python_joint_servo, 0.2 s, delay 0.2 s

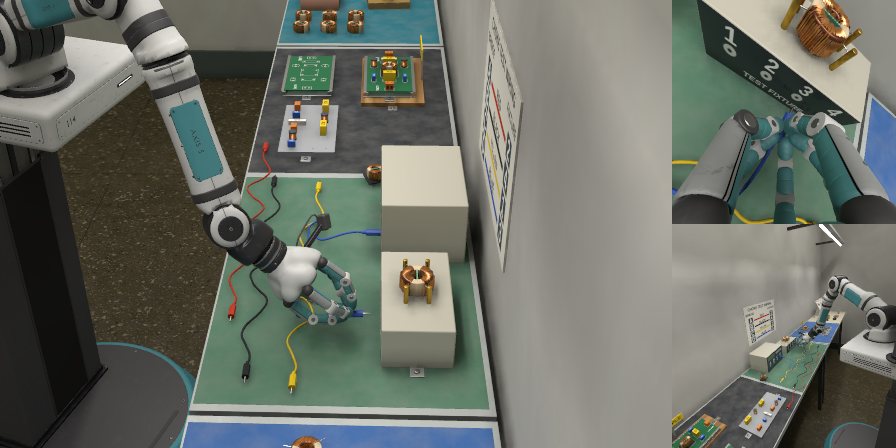R joints 21 58 99 -62 -33 136, 721 -130 57, 71 23 -67, 10 -97 -23, 11, tips 0 -13 145, 11 -4 145, 8 11 145, -6 12 145, -12 -6 145. Torso joints 777. Base. Camera 1148 -1272 1037, -30 78 -55, 94 35 -1
arm.servo_j([0.374, 1.005, 1.722, -1.076, -0.573, 2.382])
arm.gripper.move(0.011)
arm.move_thumb(0.000, -0.013, 0.145)
arm.move_index(0.011, -0.004, 0.145)
arm.move_middle(0.008, 0.011, 0.145)
arm.move_ring(-0.006, 0.012, 0.145)
arm.move_little(-0.012, -0.006, 0.145)
torso.move(0.777)
base.move(0.000, 0.000, 0.000)

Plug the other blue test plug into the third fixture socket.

arm.servo_j([0.336, 1.002, 1.640, -1.302, -0.445, 2.644])
arm.gripper.move(0.007)
arm.move_index(0.010, -0.004, 0.144)
arm.move_middle(0.007, 0.009, 0.144)
arm.move_ring(-0.007, 0.009, 0.145)
arm.move_little(-0.011, -0.004, 0.144)
